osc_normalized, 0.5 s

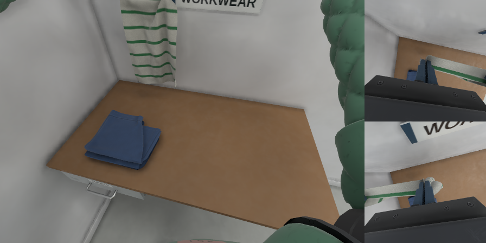R 939 -91 1353, 28 -12 -95, -41 -91 -1, 3. L 1017 78 1351, 27 -14 -95, -42 -91 1, 3. Base. Head -10 48. Camera 146 -14 1511, 65 -12 -75, -17 -98 0

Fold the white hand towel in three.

[0.000, 0.000, 0.000, 0.000, 0.000, 0.000, 1.00, 0.000, 0.000, 0.000, 0.000, 0.000, 0.000, 0.97, 0.000, 0.000, 0.000, 0.000, 0.000]
